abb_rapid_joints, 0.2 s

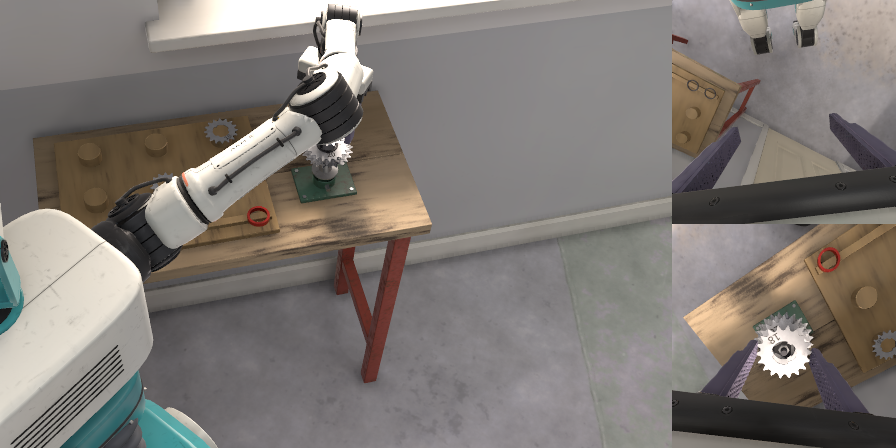R joints 43 125 -80 73 -55 71 -158, 97 -749 167, 1 1 -100, 98 22 1, 74. L joints 141 3 -106 79 -38 91 -111, 371 -37 394, 0 0 -100, 0 100 0, 128. Torso joints 331. Camera -546 211 1403, 32 -51 -80, -79 -61 7
T_ROB_R: MoveAbsJ [43.1,124.7,-79.9,73.5,-55.0,70.6,-157.8], vmax, fine, tool0;
T_ROB_R: g_MoveTo 74.5;
T_ROB_L: MoveAbsJ [140.8,3.0,-106.0,79.0,-38.2,90.8,-111.2], vmax, fine, tool0;
T_ROB_L: g_MoveTo 128.0;
Set_torso [331.3];

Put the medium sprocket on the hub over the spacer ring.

T_ROB_R: MoveAbsJ [43.3,124.3,-80.8,74.0,-55.3,69.4,-157.4], vmax, fine, tool0;
T_ROB_R: g_MoveTo 61.8;
